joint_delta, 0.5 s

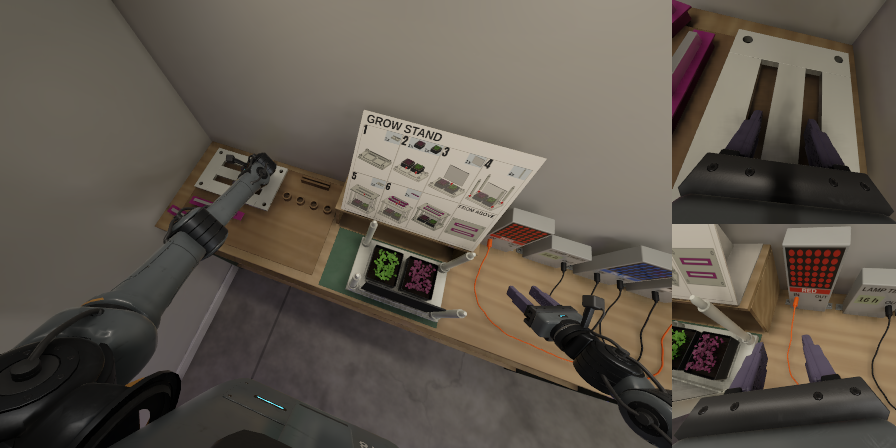R joints 73 95 -112 117 -8 -8 -103, 437 -428 205, 66 24 -71, 34 -94 0, 50. L joints 41 23 -40 28 7 -68 -79, 573 560 31, -1 71 -71, 100 1 0, 60. Torso joints 768. Base. Head 20 69. Camera 213 19 853, 34 12 -93, 34 -94 0

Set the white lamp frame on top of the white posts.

L503496498488499508502460 B500500500
